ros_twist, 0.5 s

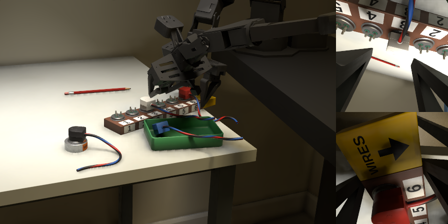R 346 -222 18, 14 8 -99, -48 88 1, 60. L 452 -132 77, 34 -62 -70, 87 49 0, 44. Camera 698 930 451, -23 -90 -36, -97 23 3

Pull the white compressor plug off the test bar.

right_twist: {linear: {x: 0.000, y: 0.000, z: 0.000}, angular: {x: 0.00, y: 0.00, z: 0.00}}
right_gripper: {position: 0.055}
left_twist: {linear: {x: 0.014, y: -0.017, z: -0.023}, angular: {x: -0.11, y: -0.07, z: 0.02}}
left_gripper: {position: 0.044}
